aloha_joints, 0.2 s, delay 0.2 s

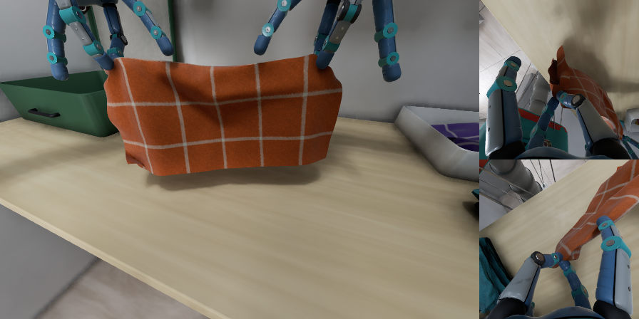R joints 98 45 -80 94 -57 82 -111, 408 -76 997, -29 20 -94, 95 -1 -30, 0, tips 0 -2 120, 75 0 122, 0 6 121, -83 0 119. L joints 77 57 -55 101 -68 99 66, 409 190 996, -28 -20 -94, 96 1 -29, 0, tips 0 4 124, 75 0 121, 0 -9 124, -76 0 122. Torso joints 403. Base. Head 4 34. Camera 166 6 1013, 83 6 -56, 7 -100 0
[1.341, 0.990, -0.964, 1.761, -1.181, 1.730, 1.152, 0.00, 0.000, 0.004, 0.124, 0.075, 0.000, 0.121, 0.000, -0.009, 0.124, -0.076, 0.000, 0.122, 1.715, 0.782, -1.396, 1.643, -0.998, 1.432, -1.936, 0.00, 0.000, -0.002, 0.120, 0.075, 0.000, 0.122, 0.000, 0.006, 0.121, -0.083, 0.000, 0.119, 0.403, 0.000, 0.000, 0.000, 0.071, 0.593]

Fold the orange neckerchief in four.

[1.316, 1.033, -0.943, 1.870, -1.135, 1.705, 1.216, 0.00, 0.000, -0.026, 0.100, 0.075, 0.000, 0.122, 0.000, 0.030, 0.088, -0.076, 0.000, 0.122, 1.729, 0.821, -1.406, 1.760, -0.973, 1.382, -1.874, 0.00, 0.000, 0.020, 0.103, 0.075, 0.000, 0.122, 0.000, -0.026, 0.091, -0.085, 0.000, 0.117, 0.403, 0.000, 0.000, 0.000, 0.071, 0.592]
